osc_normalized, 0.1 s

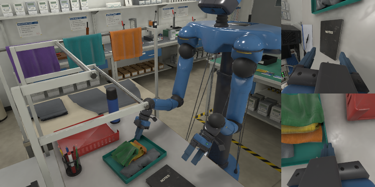R 573 -88 23, 46 8 -89, 17 -98 0, 3. L 500 299 113, 71 1 -71, -71 -1 -71, 80. Base. Camera 1033 823 834, -43 -78 -45, -86 50 -5

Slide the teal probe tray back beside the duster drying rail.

[0.031, 0.010, 0.000, 0.000, 0.000, 0.000, 1.00, 0.000, 0.000, 0.000, 0.000, 0.000, 0.000, -0.70, 0.000, 0.000, 0.000]
